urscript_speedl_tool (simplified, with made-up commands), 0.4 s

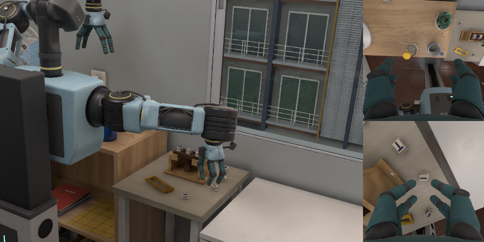R 129 703 1417, -1 100 -1, 44 0 -90, 28, tips 18 -22 131, 19 22 131, -19 22 131, -19 -22 131. L -313 308 1674, 0 100 0, 88 0 -48, 112, tips 19 66 131, 19 -66 131, -19 -66 131, -19 66 131. Base. Camera 753, 1 33 94, 100 -4 0

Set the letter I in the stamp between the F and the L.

right: speedl(in_tool([0.000, -0.001, 0.002, 0.00, 0.00, 0.00]), a=5)
right: rq_move(192)
right: set_thumb([0.000, 0.000, 0.000])
right: set_index([0.000, 0.000, 0.000])
right: set_middle([0.000, 0.000, 0.000])
right: set_ring([0.000, 0.000, 0.000])
left: speedl(in_tool([0.000, 0.000, 0.000, 0.00, 0.00, 0.00]), a=5)
left: rq_move(0)
left: set_thumb([0.000, 0.000, 0.000])
left: set_index([0.000, 0.000, 0.000])
left: set_middle([0.000, 0.000, 0.000])
left: set_ring([0.000, 0.000, 0.000])
set_base([0.000, 0.000, 0.000])
